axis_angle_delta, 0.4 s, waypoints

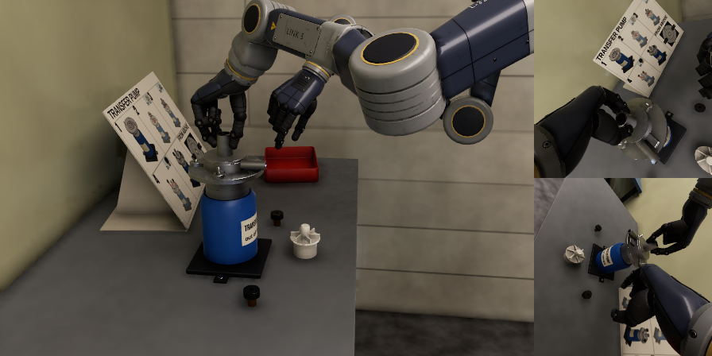R 500 -173 192, 30 -17 -94, 49 87 0, 29, tips 15 17 124, 16 78 126, 6 44 74, -10 40 66, -21 39 60. L 602 -15 240, 0 0 -100, -88 47 0, 19, tips 16 -28 124, 24 -62 125, 5 -62 124, -10 -40 61, -20 -39 55. Base. Camera 420 915 538, 11 -92 -37, -99 -10 -2

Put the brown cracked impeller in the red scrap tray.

right position: 0.0 0.0 0.0; gripper: 2.9; thumb: 0.0 0.0 0.0; index: 0.0 0.0 0.0; middle: 0.0 0.0 0.0; ring: 0.0 0.0 0.0; little: 0.0 0.0 0.0
left position: 0.0 0.0 1.1; gripper: 0.5; thumb: 0.2 -2.4 -0.8; index: -0.3 1.2 -0.4; middle: 0.0 1.0 -0.4; ring: 0.0 -0.1 -0.3; little: 0.0 0.0 -0.2
base: 0.0 0.0 0.0
